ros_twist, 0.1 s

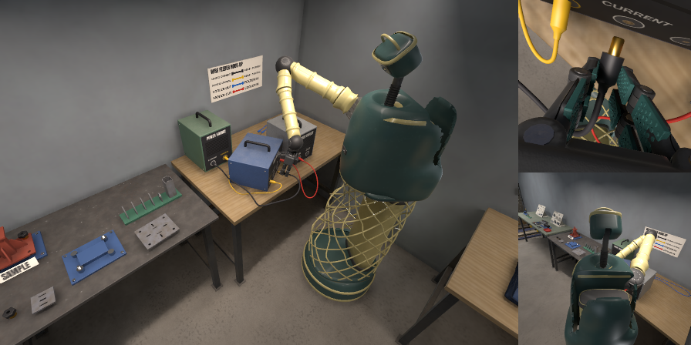R 482 -129 103, 17 -5 -98, -35 -94 -1, 24. Base. Camera 694 1094 1124, -3 -77 -64, -100 3 1

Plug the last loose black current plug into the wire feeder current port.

twist: {linear: {x: 0.016, y: -0.022, z: -0.085}, angular: {x: 0.00, y: 0.00, z: 0.00}}
gripper: {position: 0.000}
cmd_vel: {linear: {x: 0.000, y: 0.000}, angular: {z: 0.00}}
